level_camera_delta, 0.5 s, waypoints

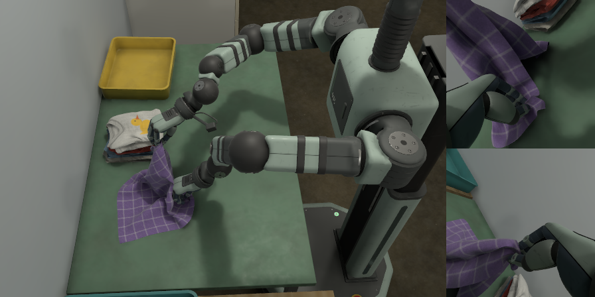R -188 958 771, -35 92 -16, -83 -38 -41, 0, tips 12 31 105, 18 41 105, 4 41 106, -10 38 102. L -124 1128 709, -7 100 0, 100 7 3, 0, tips 11 -36 102, 14 -47 104, 3 -45 103, -10 -43 102. Base. Camera 1920, -1 79 62, 100 1 0

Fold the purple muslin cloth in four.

R500500500t505534482i497480490m500489494r500500500 L503470493500504503500t505474487i503519492m501506497r500501500 B500500500
